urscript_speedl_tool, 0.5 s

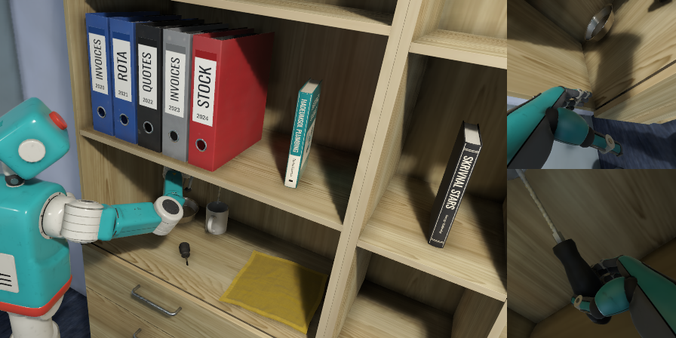R -38 582 1168, 99 11 -12, 13 -9 99, 28, tips 10 10 82, 14 49 82, 2 48 83, -8 46 80, -18 45 72. L -414 753 995, 0 100 0, -16 0 -99, 63, tips 10 8 81, 14 -69 82, 3 -70 83, -8 -70 80, -19 -69 68. Camera 849, 5 44 90, 99 -11 0

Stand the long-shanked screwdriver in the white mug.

speedl(in_tool([0.113, 0.008, 0.011, -0.01, 0.01, 0.01]), a=5) # right
rq_move(200) # right
set_thumb([0.000, 0.000, 0.000]) # right
set_index([0.000, 0.000, 0.000]) # right
set_middle([0.000, 0.000, 0.000]) # right
set_ring([0.000, 0.000, 0.000]) # right
set_little([0.000, 0.000, 0.000]) # right
speedl(in_tool([0.000, 0.000, 0.000, 0.00, 0.00, 0.00]), a=5) # left
rq_move(0) # left
set_thumb([0.000, 0.000, 0.000]) # left
set_index([0.000, 0.000, 0.000]) # left
set_middle([0.000, 0.000, 0.000]) # left
set_ring([0.000, 0.000, 0.000]) # left
set_little([0.000, 0.000, 0.000]) # left
